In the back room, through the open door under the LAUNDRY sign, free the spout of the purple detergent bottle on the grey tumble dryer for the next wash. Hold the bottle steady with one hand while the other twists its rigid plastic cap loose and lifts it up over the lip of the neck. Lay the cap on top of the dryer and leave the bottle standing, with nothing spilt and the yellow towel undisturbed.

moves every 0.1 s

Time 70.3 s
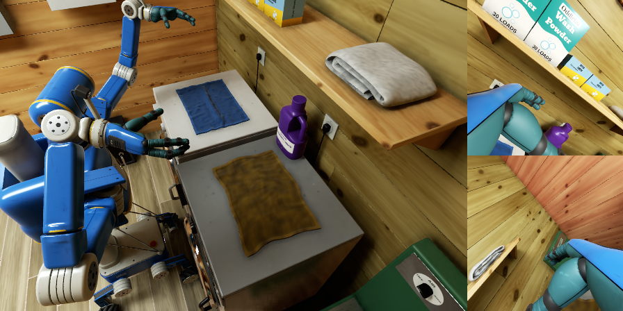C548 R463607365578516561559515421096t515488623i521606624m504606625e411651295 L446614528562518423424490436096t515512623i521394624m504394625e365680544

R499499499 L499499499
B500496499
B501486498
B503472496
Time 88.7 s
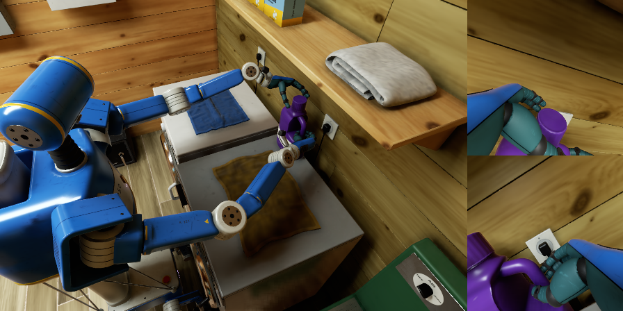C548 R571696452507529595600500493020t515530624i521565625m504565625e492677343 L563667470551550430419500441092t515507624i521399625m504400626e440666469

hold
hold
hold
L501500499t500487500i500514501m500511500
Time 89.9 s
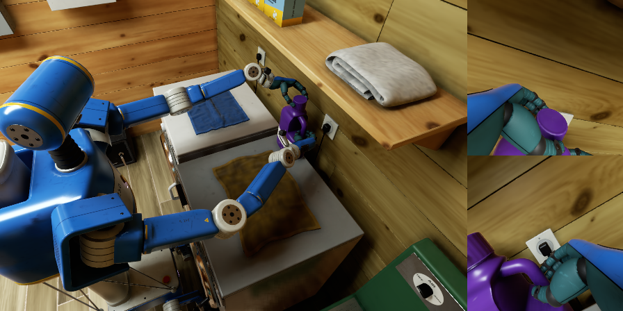C548 R571696453507529595600500493020t515530624i521565625m504565626e492677343 L565668470551550430419500441052t515486624i521419625m504419625e442664466

L497497499500499500500t502473495i499518497m501509498
R497497499 L497495499500495500500t502472494i499521497m500512498
L497493499500489500500t502472494i499522496m500513498
L496492498500481500500
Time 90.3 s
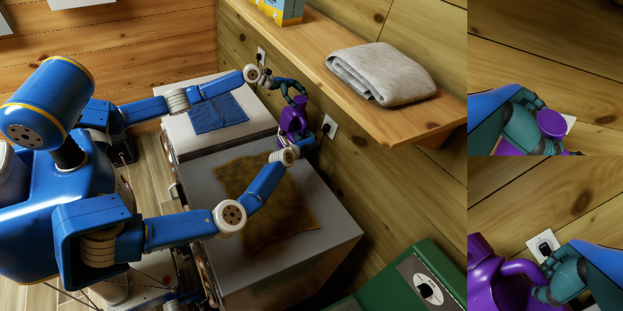C548 R571696453507529595600500493020t515530624i521565625m504565626e492677343 L565668470557551435425500434050t515486624i521421625m504421625e440666468

L495491497500475500500i500520496
R497497499 L494491495500470499500
L495491494500467499500
L495492493500464498500
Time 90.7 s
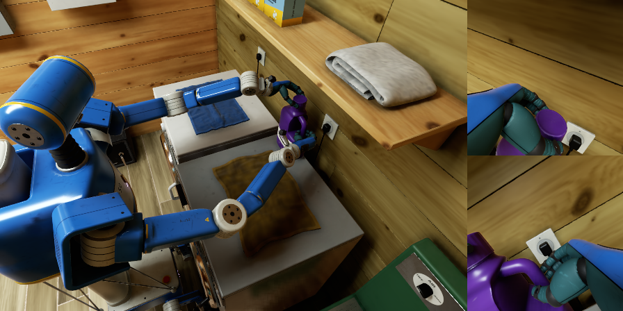C548 R572696453507529595600500493020t515530624i521565625m505565626e492677343 L565667470578552464458499409050t514486624i521421625m503421626e437671471

L496491492500463498500t505470493m501511497
L496491492501463498500e526492467
L497491492501463499500e530484458
L497491492501465499500e531476454
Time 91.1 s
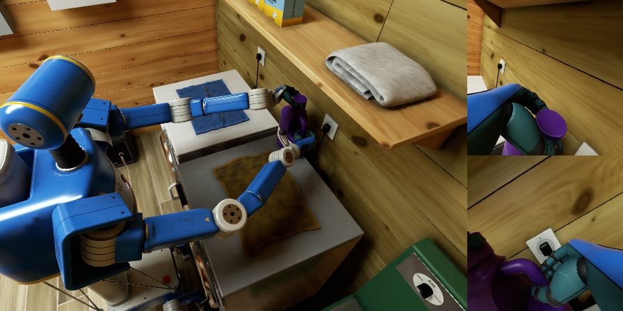C548 R572696453507529595600500493020t515530624i521565625m505565626e492677343 L565667470586551506507499400050t513486624i521421625m503420625e445670459

L498491492501468499500e529472448
L498491493501475499500
L497491494501482500500
L496491496502490500500
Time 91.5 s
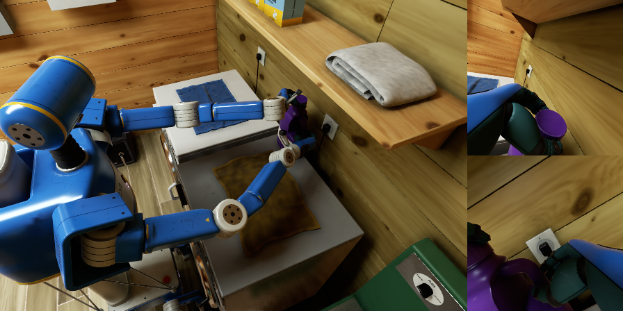C548 R572696453507529595600500493020t515530624i521565625m505565626e492677343 L565667470580551532537499407050t513486624i521421625m503420625e454661443

hold
Lt507470493
hold
hold
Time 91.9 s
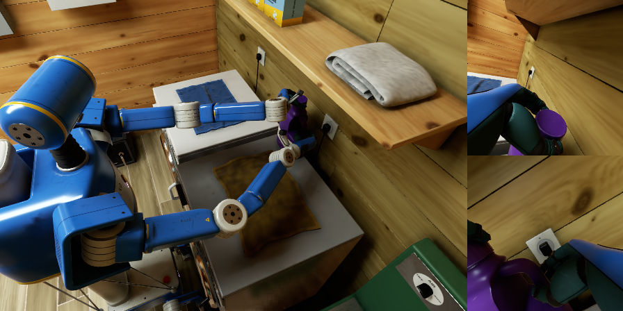C548 R572696453507529595600500493020t515530624i521565625m505565626e492677343 L565667470580550533539500408050t513486624i521421625m503420625e455659440

L495493497t504483498i500511499m501506499
R496497497 L494495497t500498500i500501500m500501500
L493496497t500502500i500498500m500498500
L493498497500500500500t501504500i500497500m500496500
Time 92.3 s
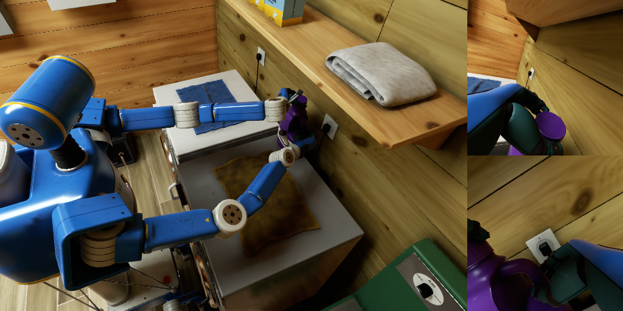C548 R572696453507529595600500493020t515530624i521565625m505565626e492677343 L565665469580549534539501408055t512489624i521418626m503418626e455660441

L493501498499504501500t502509500i500492500m500491500
L494503501499510501500t502521499i500478499m500480499
L496502504500519501500t502517500i500484500m501484500
L497501505500526500500t501509499
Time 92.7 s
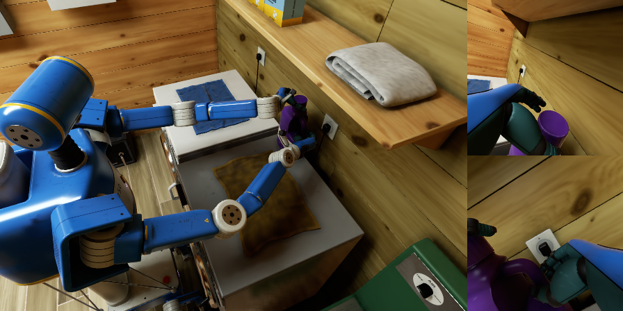C548 R571696453507529595600500493020t515530624i521565625m505565626e492677343 L564666469584550519521500402093t515508624i521399626m504400626e451665449

L497500506500531500500t501501500m501498500
L498499505500535500500t500499500e472515542
L499498505500537500500e472508538
L499498505499537500500e476501531
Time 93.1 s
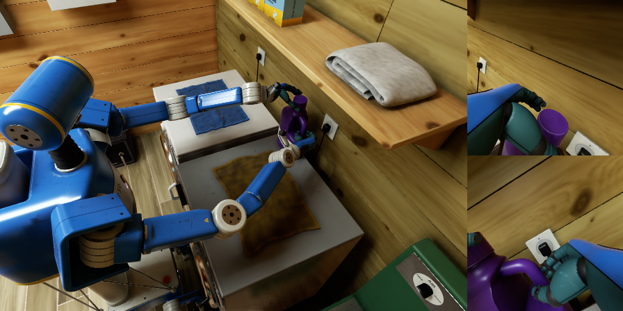C548 R571696452507529595600500493020t515530624i521565625m505565626e492677343 L564667469583551478475500403092t515507624i521400626m504399626e440672466

L500499505499537500500
L501498505499537500500
L501498505500535499500
Rt502509497m500495498 L501496504500531499500
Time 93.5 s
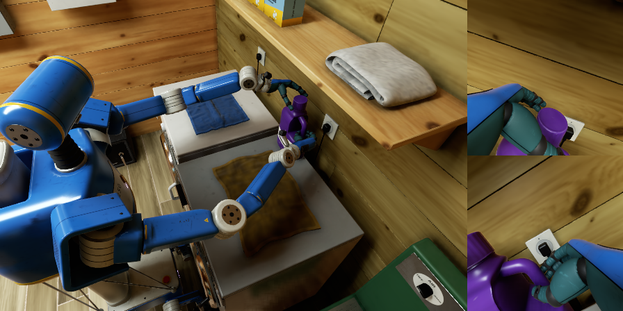C548 R572696452507529595600500493020t515530624i521565625m505565626e492677343 L564667470563551442432500426092t515507624i521400626m504399626e436669473

L501496503499523499500
L500497500500517499500
L499499498500509500500
hold
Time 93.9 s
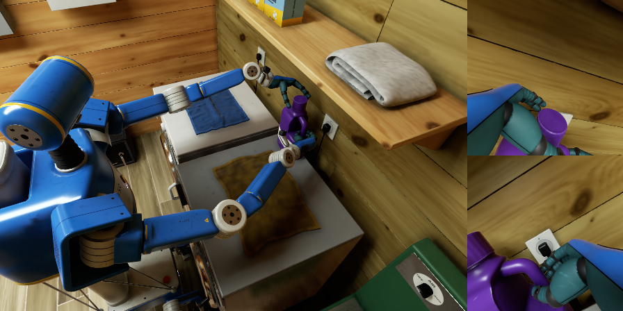C548 R572696452507529595600500493020t515530624i521565625m504565625e492677343 L564667470551550430419500441092t515507624i521400626m504399626e441663468

hold
hold
L499499499t500487500i500511500m500511500
L501501499
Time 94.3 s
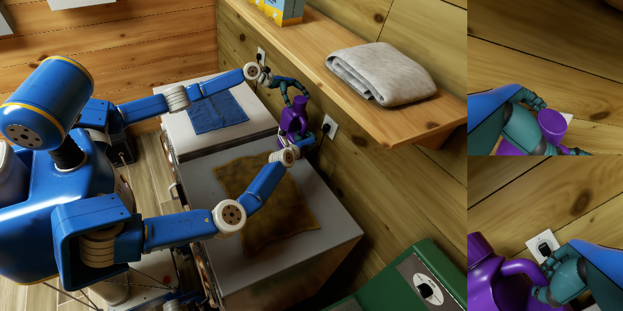C548 R572696452507529595600500493020t515530624i521565625m504565625e492677343 L564667470551550430419500441078t515500625i521407626m504405626e441663468

R498498500 L502501498t500489500i501509499m500511500
Lt500489500i501509500m500512500
L499499499t500488500i500511500m500512500
Lt500489500i500511500m500512500
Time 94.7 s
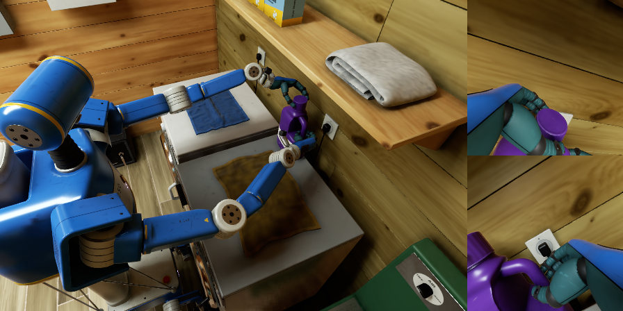C548 R572696452507529595600500493020t515530624i521565625m504565625e492677343 L565668470551550430419500441053t515488625i521419626m504419626e442662467

Lt500502500i500506500m500501500
Lt500491499i500504499m500502499
Lt501479497i499510499m500506498
Lt502470493i499516497m500509497
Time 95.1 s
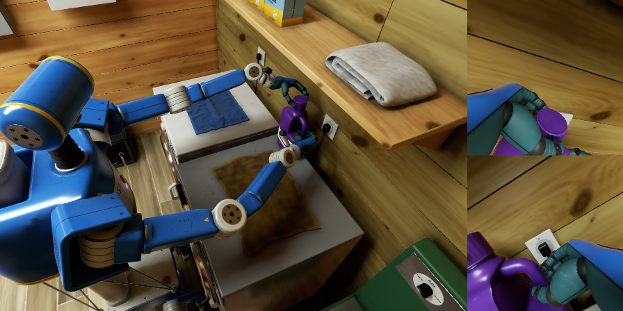C548 R572696452507529595600500493020t515530624i521565625m504565625e492676343 L566668470551550430419500441051t515486624i521420626m504420625e442662466

L497496499500495500500t502472494m500509498
L497494499500489500500t502470493i499519496m500513497
R498497500 L497492498500482500500e490513510
L497491497500475499500e491513508
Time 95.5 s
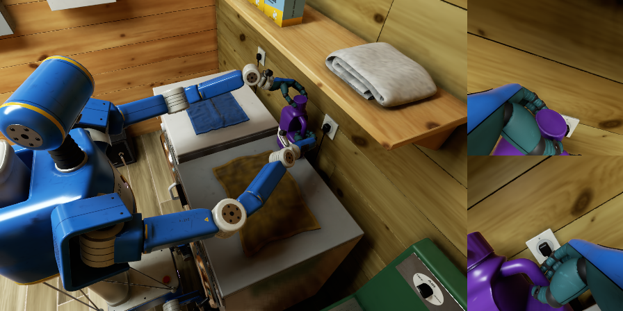C548 R572696453507529595600500493020t515530624i521565625m504565625e492676343 L566667470562551440431499428050t514486624i520421625m504421625e439666470

L496491495500470499500i500518497m501512498e495512502
L495491493501466499500
L496491492501464498500
L496491492501463498500
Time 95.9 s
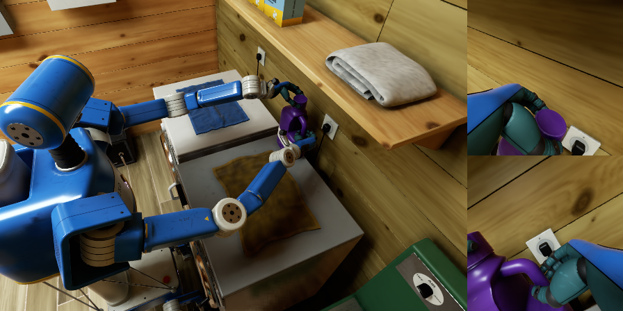C548 R572696453507529595600500493020t515530624i521565625m504565625e492676343 L566667470582551474470499404050t513486624i521421625m504420626e439670469

L497491492501463498500
L498491492501463499500
L498491492501465499500
L498491492501468499500t506470493
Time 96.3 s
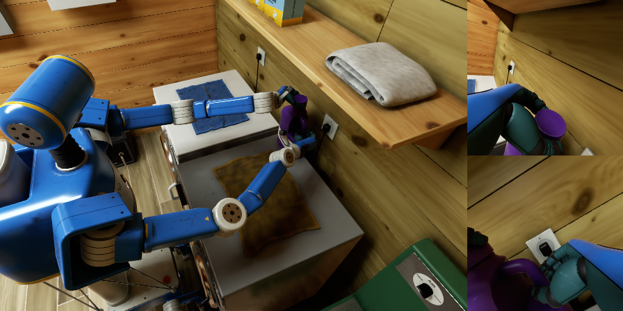C548 R572696453507529595600500493020t515530624i521565625m504565625e492676344 L566667470585551515518499402050t513486624i520421625m504420626e449667454

L498491492502475499500
L497491493502482499500e518470459
R496497498 L497491495501490499500
L496491497
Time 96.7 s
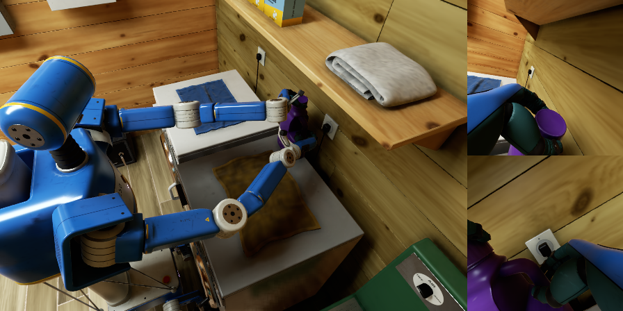C548 R572696453507529595600500493020t515530624i521565625m504565625e492676343 L566667469580550533539499408050t513485624i520420625m504420626e455658439

L496491498501499500500
hold
hold
hold
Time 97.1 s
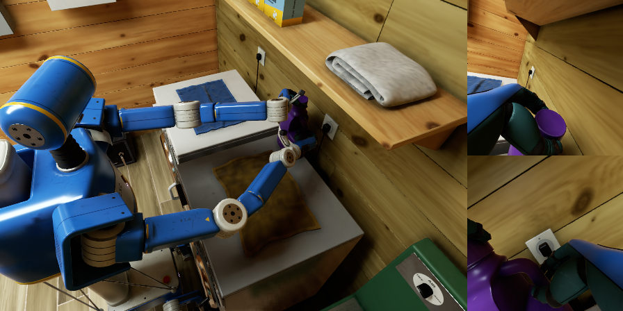C548 R572696453507529595600500493020t515530624i521565625m504565625e492676343 L566667469579551534539500408050t513485624i520420625m504420626e456657438

hold
hold
R495496498
hold
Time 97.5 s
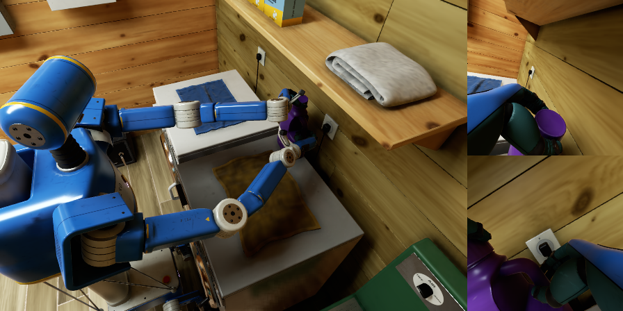C548 R572696453507529595600500493020t515530624i521565625m504565625e492676343 L566667469579551534539500408050t513485624i520420625m503420626e456657438

hold
R495497497 L494494497t504483498i500511499m500507499
L493495497t501498500i500501500m500501500
L492496497t500502500i500498500m500498500
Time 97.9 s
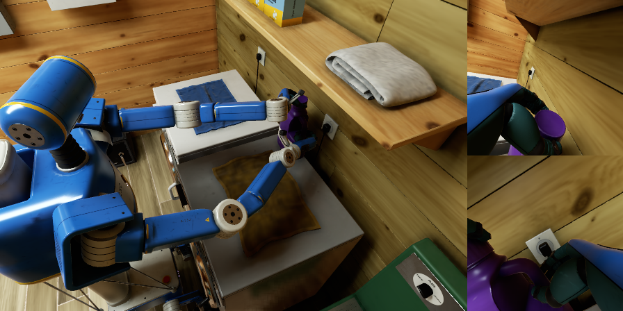C548 R572696453507529595600500493020t515530624i521565625m504565625e492677343 L566666469580550534539500408053t512487624i520419626m503418626e456658439

R495497498 L492498497501501500500t501504500i500497500m501497500
L493502499500505500500t501510500i500492500m501492500
L494503502500510501500t502520500i501479499m501480499
L495502504499518501500i501485500m500484499
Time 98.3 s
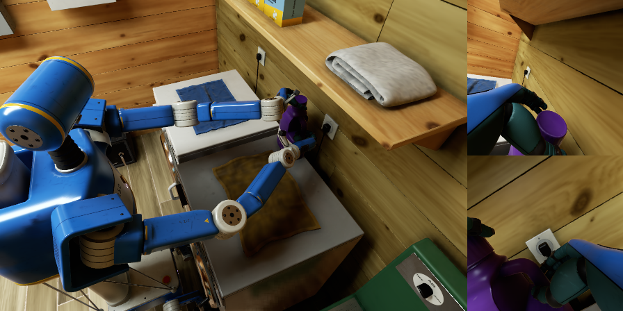C548 R571696452507529595600500493020t515530624i521565625m504565625e492677343 L564666468583550526530501405084t513502625i521402626m504404626e453662445

L496501505499526500500t502510499i501492499m500491499
Rt500509498 L497500506500532500500t501502500e473519547
L498499506500535500500e471513544
L499498506500537500500e473507538
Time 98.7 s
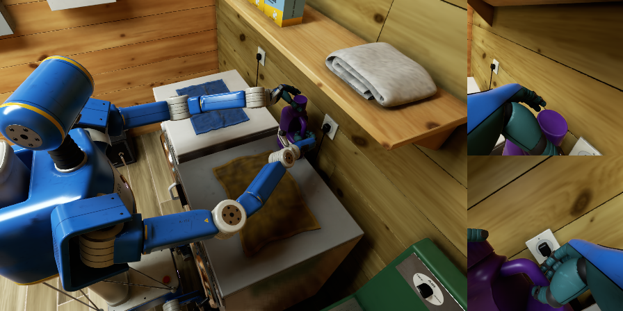C548 R571696452507529595600500493020t515530624i521565625m504565625e492677343 L564666469586551489487500401093t515507624i521399625m504399625e443669463

L499499505499537500500e477503530
L500499505500537500500e483496522
L500498505500535500500
L501498505499533500500
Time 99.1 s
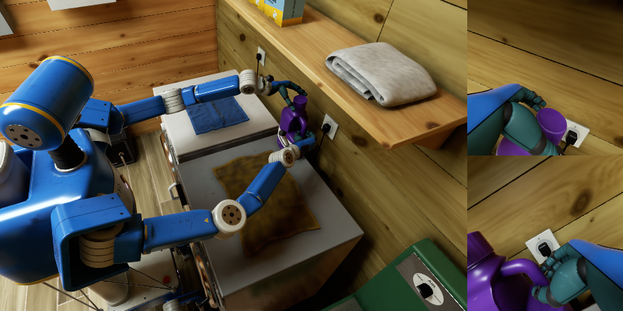C548 R571696452507529595600500493020t515530624i521565625m504565625e492677343 L564667469570551450442500419093t515507625i521399625m504399625e436668473

L501497505499530499500
L501497503499524499500
L501497501500517499500
L500497498500510499500
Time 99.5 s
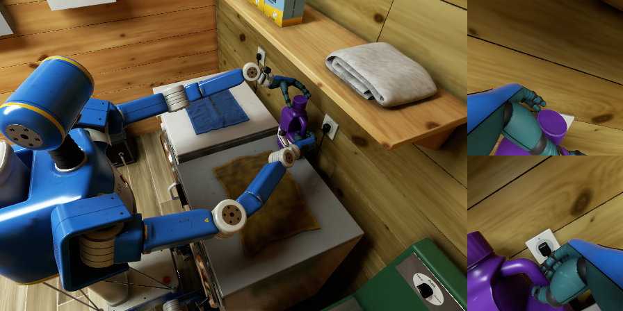C548 R571696452507529595600500493020t515530624i521565625m504565625e492677343 L565666470552550431420500440093t515507625i521399625m504399625e440663469

hold
L497499499
hold
hold
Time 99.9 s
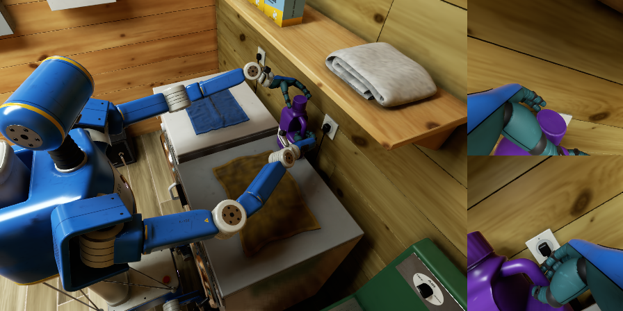C548 R571696452507529595600500493020t515530624i521565625m504565625e492677343 L565666470551550430419500441093t515507625i521399625m504399625e441662468

hold
L498500499t500498500i500504500m500503500
R498498500 L499501500t500489500i500513500m500512500
L499501500i500512500m500512500
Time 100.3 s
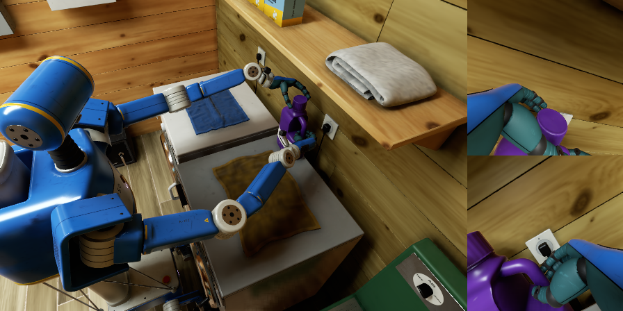C548 R572696452507529595600500493020t515530624i521565625m504565625e492677343 L565667470551550430419500441077t515500625i521408625m504407625e441662468

Lt500491499i500512500m500512500
R498498500 Lt500491499i500512500m500512500
Lt500489500i500512500m500512500
Lt500488500i500505500m500511500
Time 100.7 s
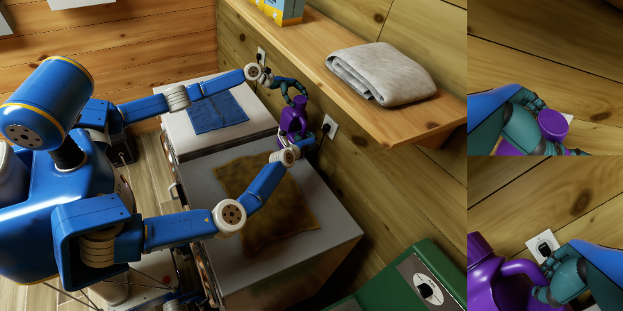C548 R572696453507529595600500493020t515530624i521565625m504565625e492676343 L565667470551550430419500441054t515489624i521420626m504420626e441662468

Lt500499500i500501500m500501500
Lt501489499i500508499m500503499
Lt502478497i499516498m500507498
R498497499 L497496498500496500500t502473495i499520496m500510497
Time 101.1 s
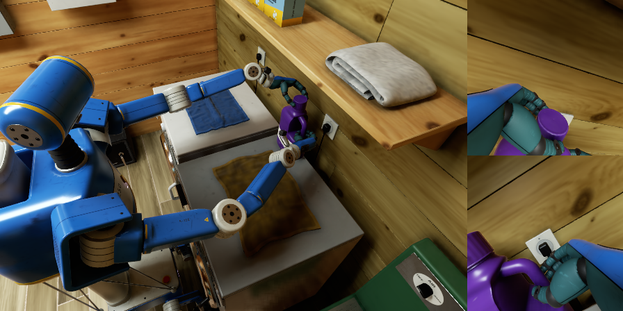C548 R572696453507529595600500493020t515530624i521565625m504565625e492676343 L565667470552550430420500441051t515486624i521420625m504420626e441662468

L497494497500490501500
R497497499 L496493496500481501500t502472494i500522496m501513497e489512511
L495491495500474500500e491513509
L495491494500469499500t504471494e494510504
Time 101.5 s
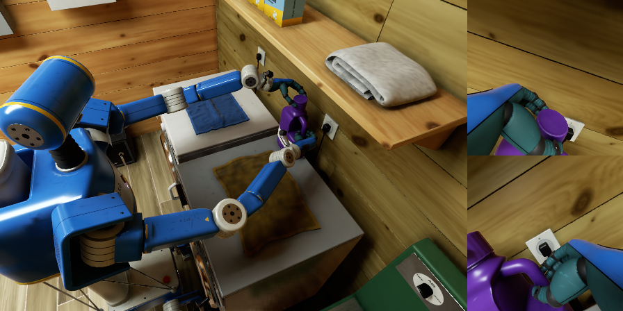C548 R572696453507529595600500493020t515530624i521565625m504565625e492676343 L565667470567552447439499421050t513487624i521421625m504421625e437667472

Rt502509498i501495499 L495492493500467498500i499521496m500512497e503507495
L496492492501465498500
L496491491501463498500
L497491491501462499500
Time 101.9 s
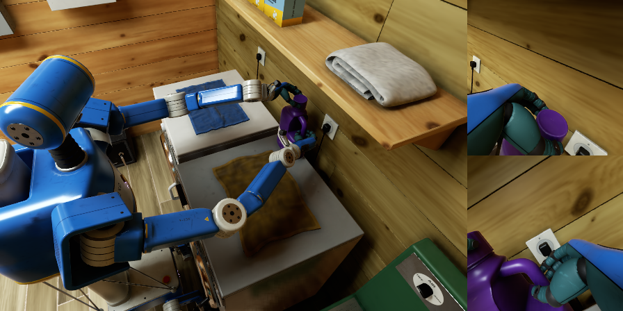C548 R572696453507530595600500493020t515530624i522565625m504565625e492676343 L565667470585551485482500402050t513487624i521421625m503421625e440669468

L498491491501463499500
L498492492501465499500
L499499492500468500500
L499500494500475500500
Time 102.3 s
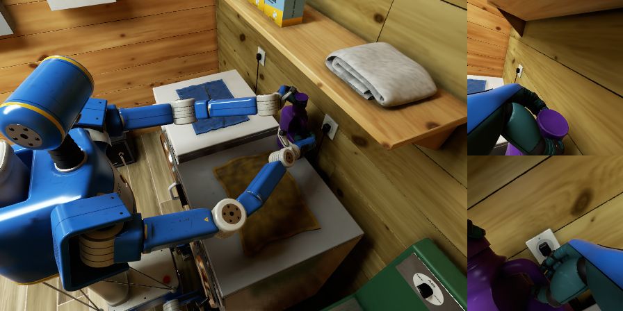C548 R572696453507529595600500493020t515530624i522565625m504565625e492676343 L565665469584550524527500404050t515487624i521421625m504421625e451664450

L499499496500482501500e516473459
L498499497500490501500
hold
L498500499
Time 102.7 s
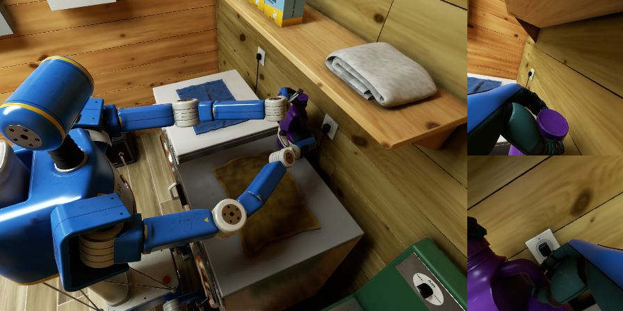C548 R572696452507529595600500493020t515530624i522565625m504565625e492676343 L565665469580550534539500408050t515487624i521422625m504421625e455657441

R498497500
hold
L498498500
L497496499
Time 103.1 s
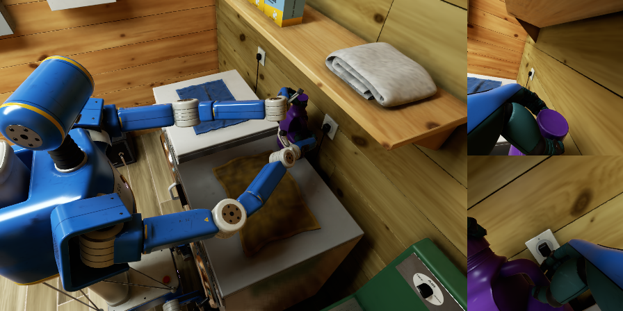C548 R572696452507529595600500493020t515530624i522565625m504565625e492676343 L565664469580550534539500408050t515487624i521422625m504422625e455657440

R497498500 L496491499
L495485499
L495481499
L495479499
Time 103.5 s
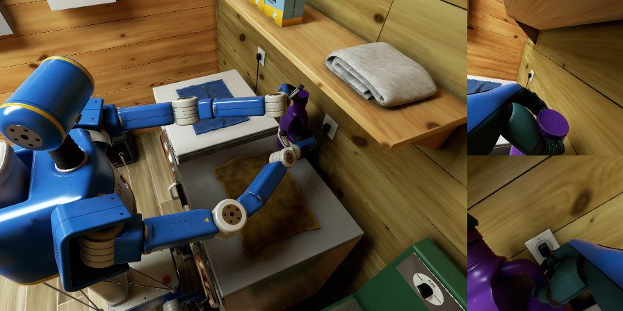C548 R572696452507529595600500493020t515530624i522565625m504565625e492676343 L564659468580550534539500408050t515487625i521422625m504422625e455655441

Rt503509497m499495498 L495481499
L495485500
L496491501
L497495501
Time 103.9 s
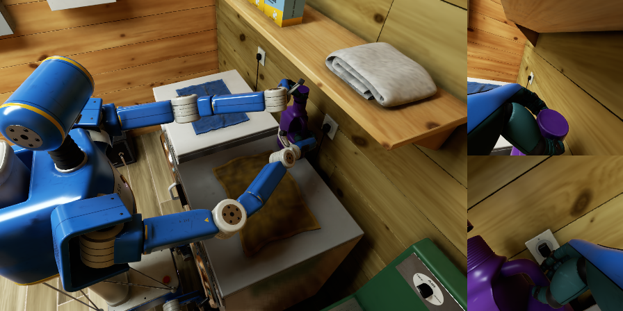C548 R572696452507529595600500493020t515530624i522565625m503565625e492676343 L564655468580550534539500408050t515487625i521422625m504422625e455653441

hold
hold
L497498500
hold
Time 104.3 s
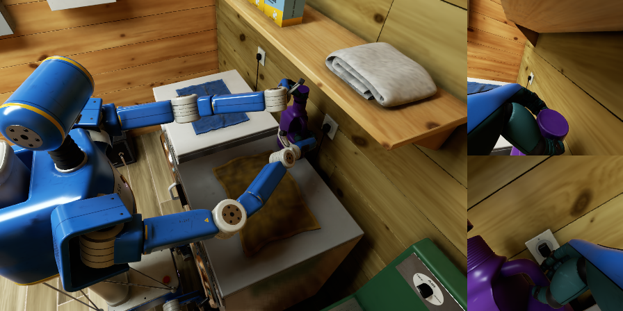C548 R572696452507529595600499493020t515530624i522565625m503565625e492676343 L564655468580550534539500408050t515487625i521422625m504422625e455652441

hold
L496498501
Lt501470493
hold
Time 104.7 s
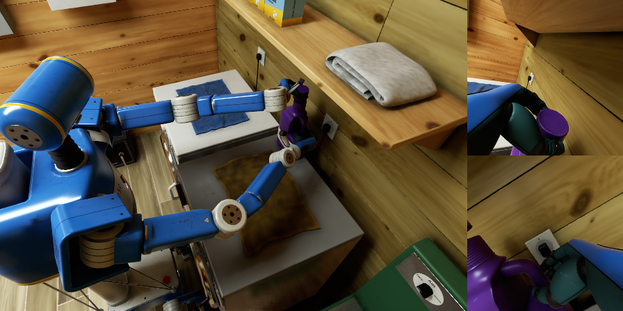C548 R572696452507529595600499493020t515530624i522565625m503565625e492676343 L563655468580550534539500408050t515487624i521422625m504422625e455653441

hold
Rt503507499i499496499m501497499 L493498501
Rt501503500i500499500m500499500 L487498501
Rt500499500i500501500m500501500 L478498502
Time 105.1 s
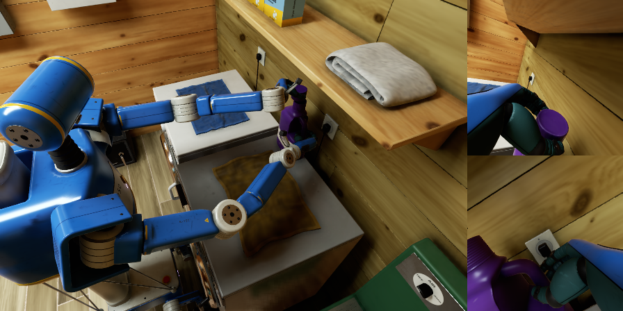C548 R572696452507529595600500493021t515529624i522565625m503566625e492676343 L561655468580550534539500408050t515487624i521422625m504421625e454654444

Rt500497500i500503500m500503500 L470499502
Rt500495500i500505500m500505500 L460499502e483520536
R497499499t500484500i500516500m500514500 L453499502e479520538
R497498496500500500500t500483500i500516500m500517499 L447501501e476520538
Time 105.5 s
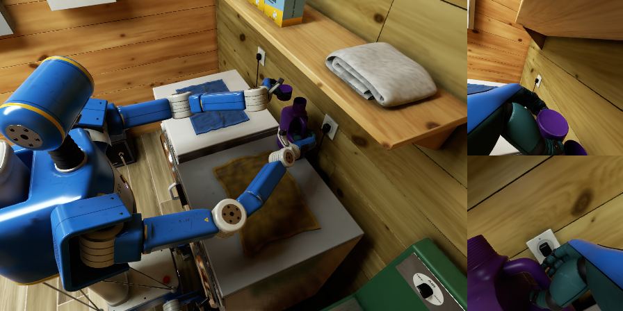C548 R571695453507529595600500493042t515519624i522577625m503576625e492676343 L545655469580550534539500408050t514487624i521422625m504421625e448662458

R498497492m501512500 L446506500e474522534
R498495486 L450517500e474524529
R498493481 L456528500
R496492476i499501500 L467539500
